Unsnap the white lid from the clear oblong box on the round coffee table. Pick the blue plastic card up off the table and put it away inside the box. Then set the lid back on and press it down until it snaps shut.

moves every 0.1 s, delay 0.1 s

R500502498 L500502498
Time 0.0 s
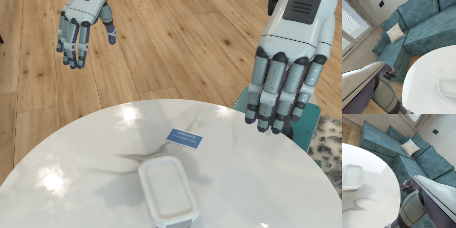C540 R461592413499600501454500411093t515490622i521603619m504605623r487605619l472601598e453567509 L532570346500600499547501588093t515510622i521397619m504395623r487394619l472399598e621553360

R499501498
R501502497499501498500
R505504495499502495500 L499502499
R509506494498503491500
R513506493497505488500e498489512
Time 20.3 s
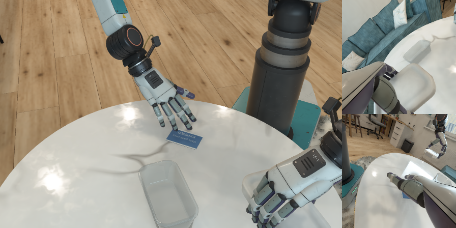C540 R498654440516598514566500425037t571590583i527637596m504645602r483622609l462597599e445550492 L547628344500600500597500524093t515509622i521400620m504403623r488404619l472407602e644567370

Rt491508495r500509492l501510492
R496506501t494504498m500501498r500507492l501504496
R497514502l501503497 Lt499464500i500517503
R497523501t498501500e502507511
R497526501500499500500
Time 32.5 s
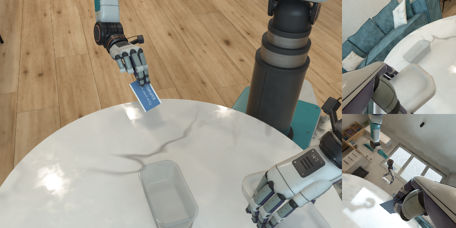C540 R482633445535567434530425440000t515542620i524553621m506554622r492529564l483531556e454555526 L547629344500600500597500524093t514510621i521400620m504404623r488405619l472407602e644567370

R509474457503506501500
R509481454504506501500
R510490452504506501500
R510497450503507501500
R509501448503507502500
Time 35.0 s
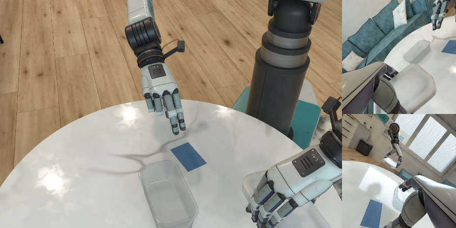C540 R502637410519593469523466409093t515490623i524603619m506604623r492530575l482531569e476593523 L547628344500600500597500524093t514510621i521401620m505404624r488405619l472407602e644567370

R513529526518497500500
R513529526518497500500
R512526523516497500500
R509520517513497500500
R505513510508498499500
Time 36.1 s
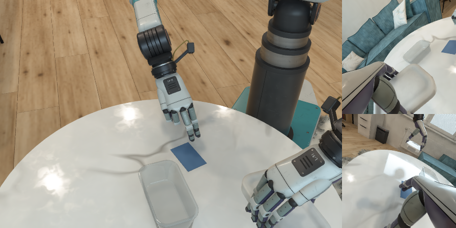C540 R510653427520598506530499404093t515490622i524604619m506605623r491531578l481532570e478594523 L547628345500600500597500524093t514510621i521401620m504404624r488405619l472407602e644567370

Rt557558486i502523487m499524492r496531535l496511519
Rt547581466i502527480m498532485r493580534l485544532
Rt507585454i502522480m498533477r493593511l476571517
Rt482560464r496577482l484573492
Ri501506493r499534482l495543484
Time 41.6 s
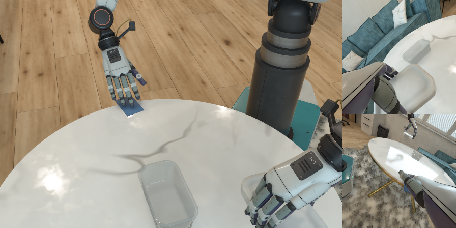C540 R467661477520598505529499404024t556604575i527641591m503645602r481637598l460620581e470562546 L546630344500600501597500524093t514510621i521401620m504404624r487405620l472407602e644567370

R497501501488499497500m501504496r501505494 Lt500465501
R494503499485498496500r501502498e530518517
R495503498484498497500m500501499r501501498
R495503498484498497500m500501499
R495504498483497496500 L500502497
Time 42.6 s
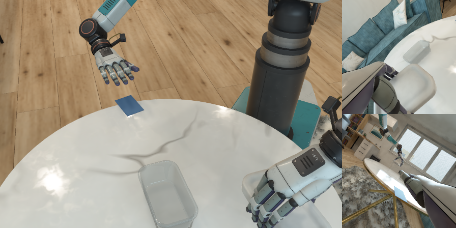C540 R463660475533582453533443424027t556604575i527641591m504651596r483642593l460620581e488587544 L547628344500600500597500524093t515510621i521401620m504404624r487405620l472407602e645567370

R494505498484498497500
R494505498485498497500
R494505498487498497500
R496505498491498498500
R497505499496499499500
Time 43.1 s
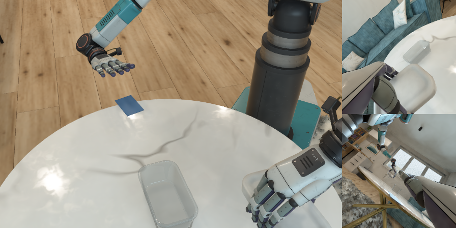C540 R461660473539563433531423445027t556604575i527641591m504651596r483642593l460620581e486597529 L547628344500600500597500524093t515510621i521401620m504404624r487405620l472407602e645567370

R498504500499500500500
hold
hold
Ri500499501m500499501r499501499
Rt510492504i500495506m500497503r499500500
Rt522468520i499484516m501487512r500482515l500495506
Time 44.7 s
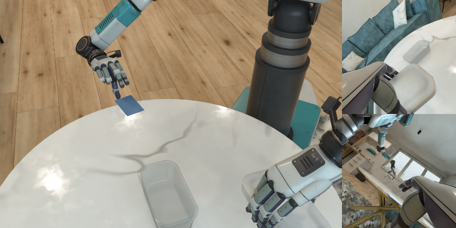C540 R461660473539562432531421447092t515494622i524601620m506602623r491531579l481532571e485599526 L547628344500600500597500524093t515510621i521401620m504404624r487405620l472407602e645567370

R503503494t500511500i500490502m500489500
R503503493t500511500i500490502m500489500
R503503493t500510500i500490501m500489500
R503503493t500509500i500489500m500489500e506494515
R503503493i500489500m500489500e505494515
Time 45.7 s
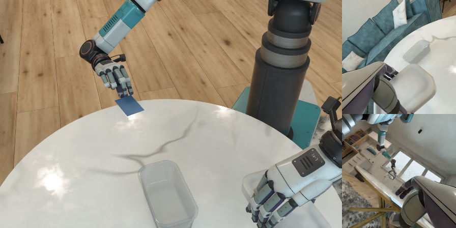C540 R466660466540562432531421447041t515519622i524574623m506575623r491531579l481532571e488599528 L547628344500600500597500524093t515510621i521401620m504404624r487405620l472407602e644567370

R503503493t500499500
R503504494 Lt498465501r501509501
R502504496t500507498i500497499m500497499r500500498l501500499
R500503497t500503500i500501500m501500500r500500499l500501500
Rt500502500i500501500m500501500
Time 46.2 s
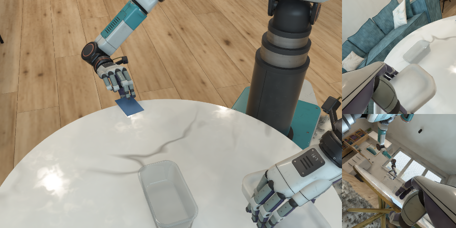C540 R467660463539562432531421447037t515520622i524572623m506573623r491531578l482532570e490600528 L547628344500600500597500524093t515510621i521401620m504404624r488405620l472407602e644567370

hold
Rt500501500i500499500m500498500
R499503500t500505500i500496500m500495500
hold
Rt500505500i500496500m500495500
Rt500504500i500496500m500495500
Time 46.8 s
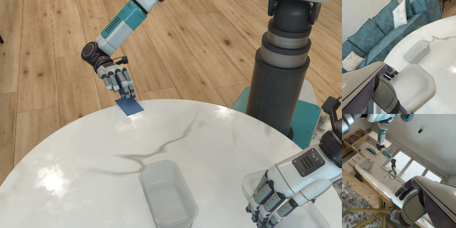C540 R467660462539562432531421447030t515525622i524570623m506570623r491531578l481533570e490600528 L547628344500600500597500524093t515510621i521401620m504404624r488405620l472407602e644567370

Rt500504500i500496500m500495500
Rt500504500i500496500m500495500
Rt500504500i500495500m500495500
Rt500505500i500495500m500495500
Rt500505500i500495499m500495500
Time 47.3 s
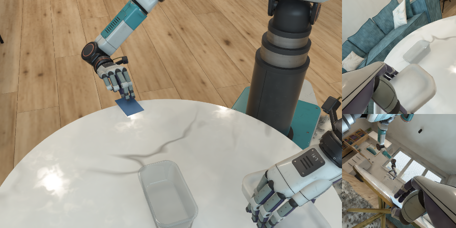C540 R467660463539562432531421447017t515530622i524564623m506562623r491531578l481533570e490600528 L547628344500600500597500524093t515510621i521401620m504404624r488405620l472407602e644567370

Rt499505500i500496499m500495500
Rt499504500m500495500
Rt500504500m500495500
Rt500505500i500501500m500495500
Rt500500499m500500499
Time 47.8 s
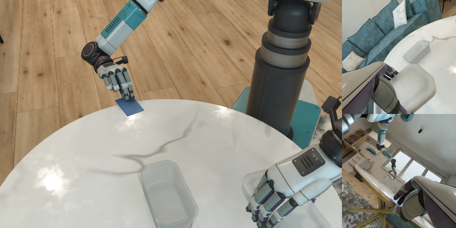C540 R467660463539562432531421447006t515536622i524559622m506555623r491531578l481533570e490600528 L547628344500600500597500524093t515510621i521401620m504404624r488405620l472407602e644567370

Rt500500499
Rm500500499
Rt501507498i500503501m500495499l501500500
Rt501513496i499500500m499493498r500499496l501499497
Rt502517494i499496499m499490496l502499496
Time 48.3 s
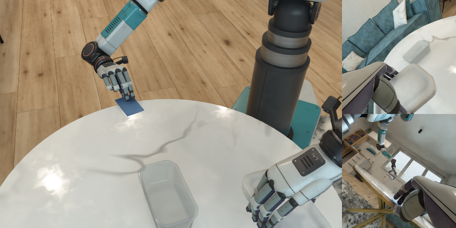C540 R467660463539562432531421447006t515537622i524562623m507555623r491531578l482532570e490600527 L547628345500600500597500524093t515510621i521401620m504404624r488405620l472407602e644567370

Rt501514495r500499496
Rt501512495m499489495r500499496l502500496
Rm499490495r500499496l501500496
Rr500499496l501499496
Rr500499496l501499496
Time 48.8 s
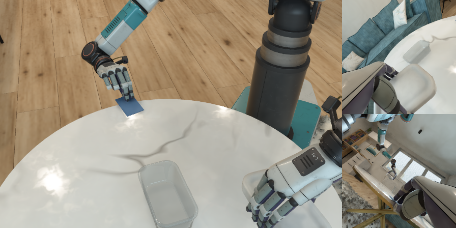C540 R468660463540561432531421447001t515540621i523557621m506556623r492530572l483531563e489600527 L547628345500600500597500524093t515510621i521401620m504404624r488405620l472407602e644567370

R498504499m499489495r500499496l501500496
R498498499r500499496
R498490499t501511496r500500496l500500498
R499482499m500488495r500500496l500500498
R501476495
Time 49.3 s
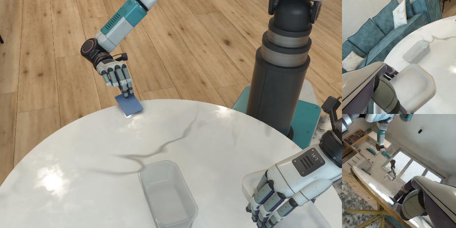C540 R467656462539562432531421447000t515542621i523558622m505554623r492529567l483531558e490599529 L547628345500600500597500524093t515510621i521401620m504404624r488405620l472407602e644567370

R505472484502501500500t500509496i500497499m500491496r500500497e516485534
R508470473504502501500e516486532
R511470466505502502500
R513468463504502502500
R514469462504503502500
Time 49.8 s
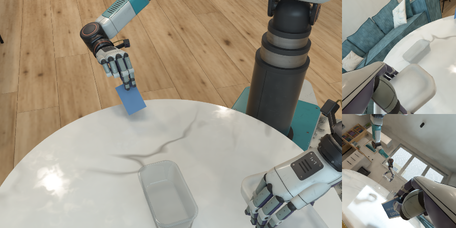C540 R472639450536567436532426441000t516543620i523558622m505551622r492528565l483531556e493594540 L547629344500600500597500524093t515510621i521401620m504404624r488405620l472407602e644567370

R513472459504503502500t499508497i499496499e497485514
R514475458505503502500
R514479456505503502500
R515487453505503503500
R516493451506503503500
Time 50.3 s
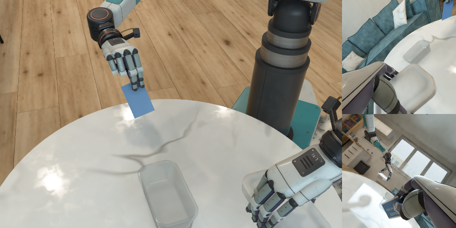C540 R479625427530575441532434432000t516543620i523558622m505551622r492528565l483531556e486589539 L547628344500600500597500524093t515510621i521401620m504404624r488405620l472407602e644567370

R516498449506503502500e470487482
R516501448506503502500t498508497
R515503449506504503500
R514503450506504503500
R512503451506504503500e475489464
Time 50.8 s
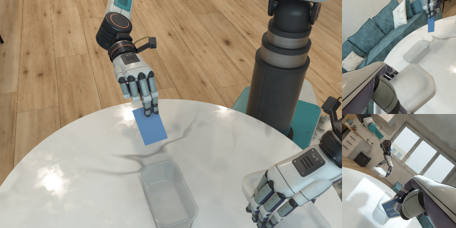C540 R489623401523583449531444423000t515543621i523558622m505551622r492528565l483531556e469587521 L547628344500600500597500524093t515510621i521401620m504404624r488405620l472407602e644567370

R512503452506504503500e492505465
R513502451506504503500
R512502451507504504500
R510503458506503503500
R508503468504502502500 Lt499465501i500511502r499509501
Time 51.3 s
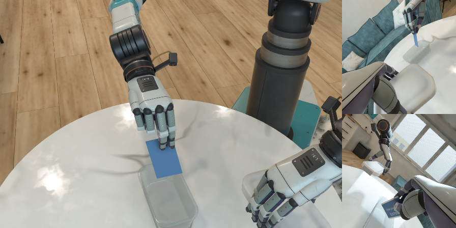C540 R498623375516589458529455416000t515543621i523558622m505551622r492528565l483531556e468594495 L547628344500600500597500524093t515510621i521401620m504404624r488405620l472407602e645567370

R504503481
R500503492501501501500t498507497i499495499
R499503498
hold
hold
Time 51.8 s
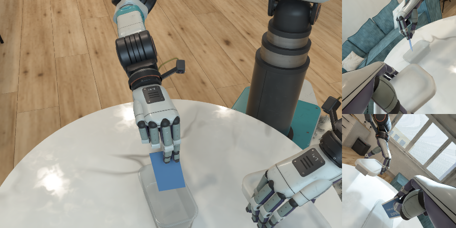C540 R500623369513591460528458414000t515542621i522557622m505551622r492528565l483531556e472598485 L547628344500600500597500524093t515510621i521401620m504404624r487405620l472407602e645567370

R498506498498503499500t498509497i500495498m500491496
R498511498497506499500
R498521498497506499500
R498532498498504499500
R499538499499502500500
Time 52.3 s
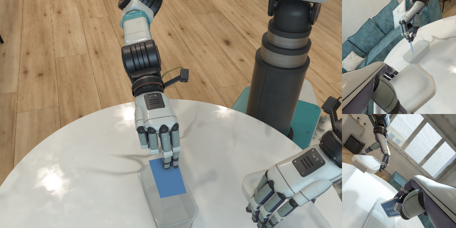C540 R499629368511589456521454414000t515542621i523557621m506551623r492528565l483531556e476601487 L547628344500600500597500524093t515510621i521401620m504404624r487405620l472407602e645567370

R499538498
R500532498
R500524498
R499520499
R499517499 Lt498465501r501509501
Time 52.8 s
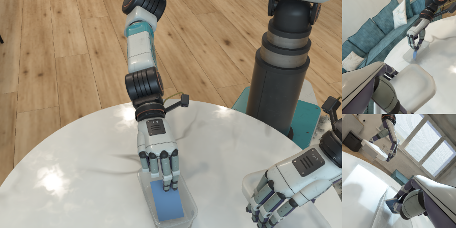C540 R499644368510589455520454414000t515541622i523556621m506551623r492528565l483531556e479603487 L547628344500600500597500524093t515510621i521401620m504404624r487405620l472407602e644567370

R499514499
R499512498t498510496i500498500m499494497
R499509498t499504498i500499500m500498499r500500499
Rt500501500i500501500m501500500r500499500
R499505499t500501500i500502500m500501500r499500500
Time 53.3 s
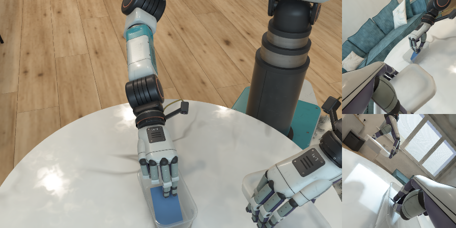C540 R499649368510589455520453414000t515538623i523554621m507552623r492528565l483531556e478603486 L547628344500600500597500524093t515510621i521401620m504404624r487405620l472407602e645567370

Rt500501499i500503500r500501500
Rt500501499m500501500r500501500
Rt500499499i500503501m500502500
Rt500497499i500503501m500504500r500500499
Ri500502500m500504499
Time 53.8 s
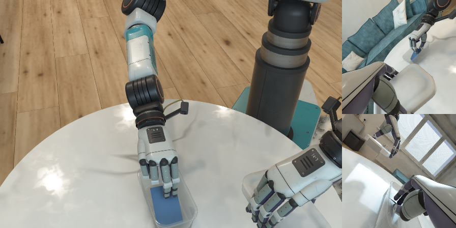C540 R499649368510589455520454414005t515536622i523559621m507554623r492529565l483531556e478603486 L547628344500600500597500524093t515510621i521401620m504404624r487405620l472407602e645567370

Rr500500501l500500501
Rt500498500i501503501m500504500r500500505l500500506
Ri501504501m500505500r500499506l500499507
Ri501504501r499502508l499501507
Rm500502500l500500504
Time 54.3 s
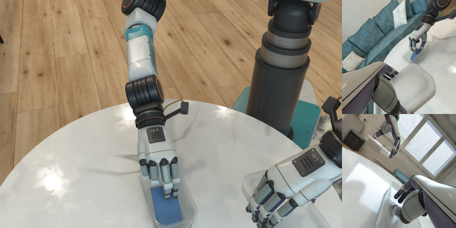C540 R499649368510589455520454414013t515533622i524563622m507561622r492528571l483530562e478603486 L547628344500600500597500524093t515510621i521401620m504404624r487405620l472407602e645567370

Ri500500501r499502505
Ri500499500r500501504l500501506
R498500501i500498500
R497494505i500498500
R497484507l500501502
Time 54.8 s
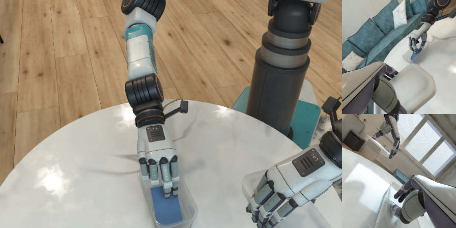C540 R498648369510589455521454414014t515533622i524563623m507562623r491531578l482532569e478602486 L547628344500600500597500524093t515510621i521401620m504404624r487405620l472407602e645567370

R497475506t500498500i500502500m500502500
R494468505t500494500i500506500m500506500
R491466507501502499500t500491500i500509500m500509500 L499502498
R481474515502504499500t500492500i500509500m500508500 L496503500
R469485525503506499500i500505499 L491503502
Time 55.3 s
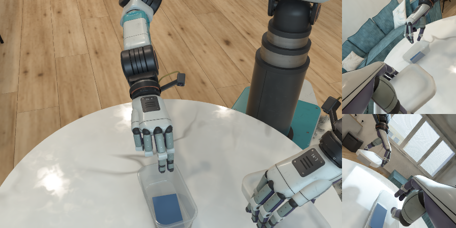C540 R495631374510589455518454413028t515526622i524569623m507569623r491531579l482532570e476601493 L547628344500600500597500524093t515510621i521401620m504404624r487405620l472407602e644567370

R463491529503507499500i500502500 L486504503
R462494530503508500500 L484505504
R461494530504508500500 L483506505
R461494531504507499500e488473541 L482505505
R461494531503507499500e489470541 L482505505
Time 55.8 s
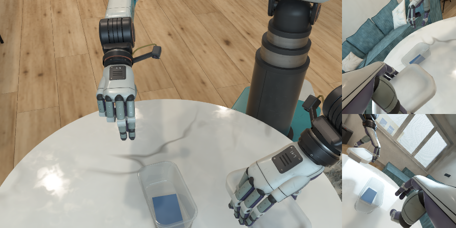C540 R475625391504592460505460409034t515523622i524573623m507572623r491531579l482532570e469592509 L539630348500600500597500524093t515510621i521401620m504404624r487405620l472407602e639570369

R462494529503508499500e489467539 L483505505
R467496524503507500500 L485505504
R474498518503505500500 L489504502
R485500509502503500500 L493503501
R494501502
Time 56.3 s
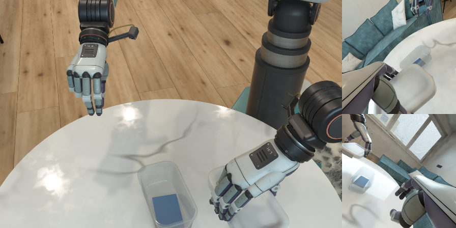C540 R458622405501593464494464407034t515523622i524573623m507572623r491531579l482532570e464579521 L532631351500600500597500524093t515510621i521401620m504404624r487405620l472407602e632572369

hold
R497503499
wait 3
L499503497
L499504497
L499504497
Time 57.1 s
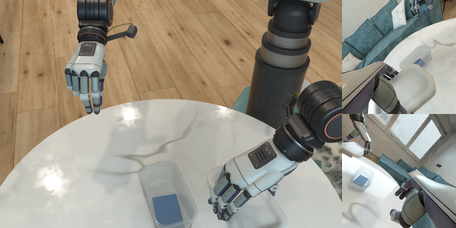C540 R458622406500594465494465407034t515523622i524573623m507572623r491531579l482532570e463579522 L531631350500600500597500524093t515510621i521401620m504404624r487405620l472407602e632573369

hold
hold
L497502499
Rt500496500i500503500m500503500 L487502504500500499500
Rt500493500i500506500m500507500 L475502509500500498500
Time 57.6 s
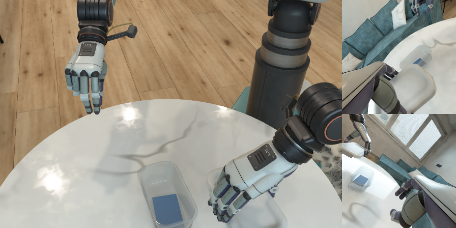C540 R458622406500594465494465407034t515523622i524573623m507572623r491531579l482532570e463579522 L531632350500600500597500524093t515510621i521401620m504404624r487405620l472407602e631573369

Rt500490500i500509500m500510500 L463501515501499496500
Rt500489500i500511500m499511500 L454501519501499495500e463498497
Rt500489500i500511499m499511500 L450501520500499495500e457497499
Rt500489500i500511499m500511500 L449501521500499496500e455498502
Rt500489500i500510498m500511500 L449502521501499496500e455497505
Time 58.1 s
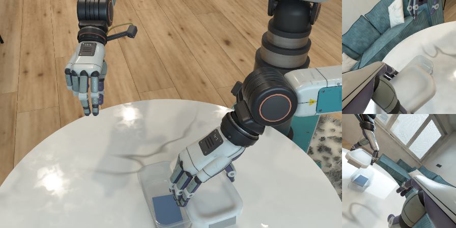C540 R458622406500594465494465407061t515510622i524586623m506586623r491531579l482532570e463578522 L511632359507600501597493525093t515510621i521401620m504404624r487405620l472407602e610575369

Rt500488500i500510498m500511500 L453505519500499496500
Rt500488500i500510497m500511500 L469515512500500497500
Rt500491500i500508498m500509500 L487525504
Rm500505500 L497525499
L499518498
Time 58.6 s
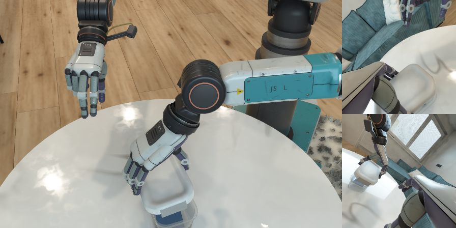C540 R458622406500594465494465407093t515492622i524602620m506603623r491531579l482532570e463579522 L493637368513599502596487526093t515510621i521401620m504404624r487405620l472407602e589577375

L500513498
L501509497
L503506496
L505504495
L505503495
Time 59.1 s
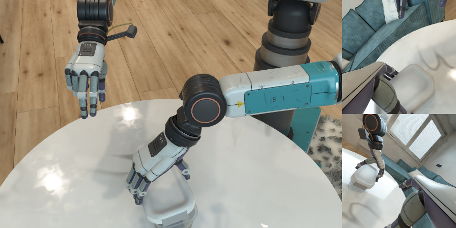C540 R458622406500594465494465407093t515490622i524603619m506605623r491531579l482532570e463578522 L494642367512599501596488526093t515510621i521401620m504404624r487405620l472407602e589580376

L505502495
L504504496501500503500
L504506496502500507500
L503508497502500508500
L502507497501500507500i498511502m501514499r501510501
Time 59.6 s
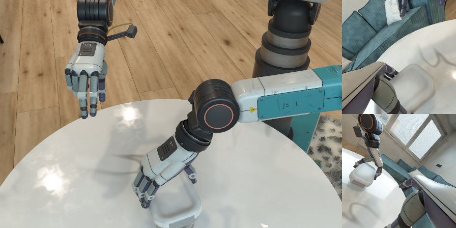C540 R458622406500594465494465407093t515490622i524603619m506605623r491531579l482532570e463578522 L497643366507600503596492526093t515510621i521401620m504404624r487405620l472407602e595581376

L500507498501500506500
L500506498501500505500
hold
hold
L499504498501500500500
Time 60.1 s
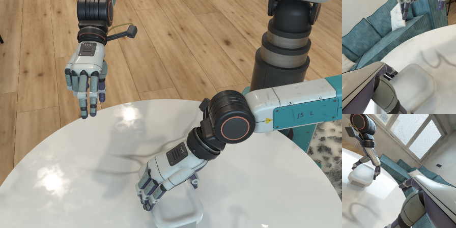C540 R458622406500594465494465407093t515490622i524603619m506605623r491531579l482532570e463578522 L497645366497600504596502527093t515510621i520401620m504404624r488405620l472407602e600584376

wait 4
R498502498
hold
hold
L498505499
L498507499i501511503
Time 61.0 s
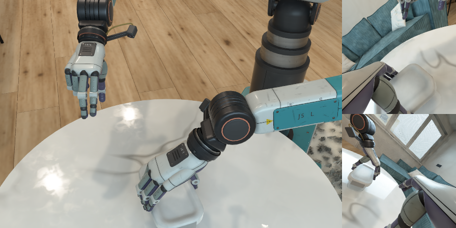C540 R458622406500594465494465407093t515490622i524603619m506605623r491531579l482532570e463579522 L497645366497600504596502527093t515510621i520401620m504404624r488405620l472407602e600584376

L499509498
L499510498
R497503498 L499511499
L499512499
L499512499
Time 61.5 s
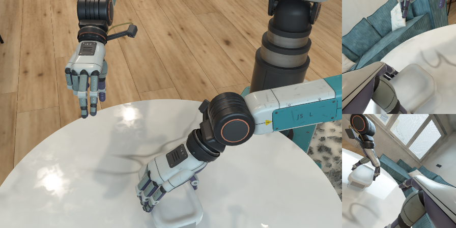C540 R458621406500594465494465407093t515490622i524603619m506605623r491531579l482532570e463579522 L497646365496600504596502527093t515511621i521401620m504405624r488406620l472407602e599584377

Lt502457500i499519503m500510499r500504500
hold
hold
L500506499m500511500r500506501e511496495
L500502499t501468502i500514502m500508500r500505501l500501501
Lt500490502i500505501m500503500r500502500l500499500
